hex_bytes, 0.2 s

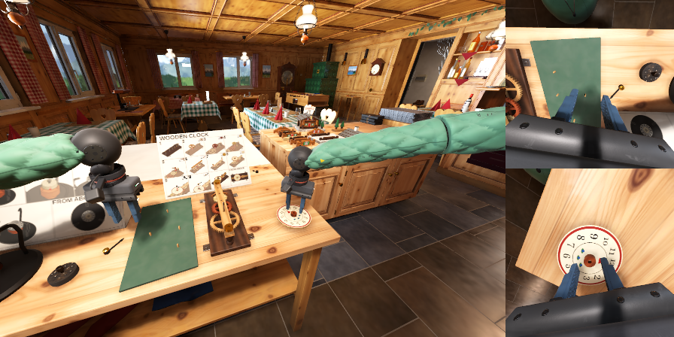R 165 445 537, 0 100 0, -89 0 45, 40. L -353 346 375, 0 100 0, -100 0 -9, 43. Base. Camera 497, 0 45 89, 100 0 0

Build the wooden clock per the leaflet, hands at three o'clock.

805804875800800800A268008008008008008009B8800800800
